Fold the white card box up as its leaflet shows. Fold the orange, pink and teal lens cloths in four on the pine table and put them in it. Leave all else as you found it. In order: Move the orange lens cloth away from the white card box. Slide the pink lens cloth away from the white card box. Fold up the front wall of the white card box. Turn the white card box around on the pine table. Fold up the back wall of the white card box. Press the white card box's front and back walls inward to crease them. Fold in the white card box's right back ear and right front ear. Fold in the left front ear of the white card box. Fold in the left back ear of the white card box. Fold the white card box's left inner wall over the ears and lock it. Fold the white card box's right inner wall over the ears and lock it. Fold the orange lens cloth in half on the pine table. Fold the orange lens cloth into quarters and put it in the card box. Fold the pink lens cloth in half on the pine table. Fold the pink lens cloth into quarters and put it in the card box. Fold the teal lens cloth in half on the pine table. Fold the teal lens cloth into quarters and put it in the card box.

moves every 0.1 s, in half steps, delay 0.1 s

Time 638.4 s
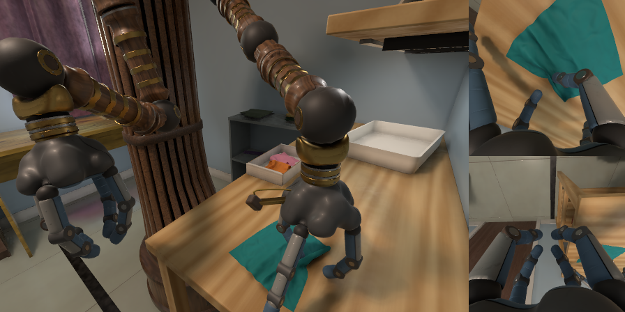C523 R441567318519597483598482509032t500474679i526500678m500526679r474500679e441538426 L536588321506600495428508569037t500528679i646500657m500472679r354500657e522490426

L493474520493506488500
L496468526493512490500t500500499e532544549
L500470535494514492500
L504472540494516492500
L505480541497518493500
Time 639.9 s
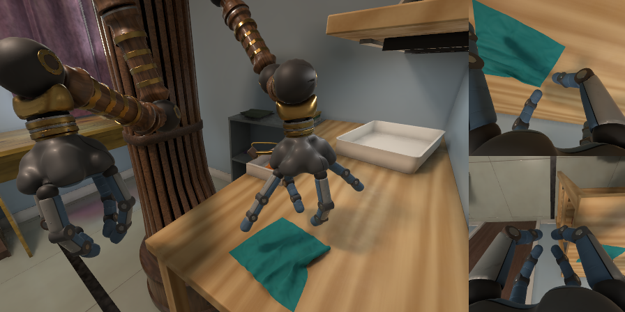C523 R441567318519597483598482509032t500474679i526500678m500526679r474500679e441538426 L540578346514598487474516595037t500528679i646500657m500472679r354500657e538515459

L508498529504522498500
L508498529504520498500
L507498527506518499500e517498514
L507498525506518499500
L510498522504518498500
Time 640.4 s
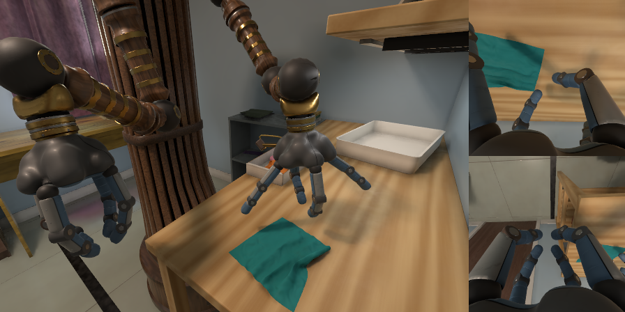C523 R441567318519597483598482509032t500474679i526500678m500526679r474500679e440538426 L543577353512599489493512599037t500528679i646500657m500472679r354500657e541516465

L508500523504516498500
L507498521504514500500
L506498519503512501500
L506498515502512499500
L502498510502508499500
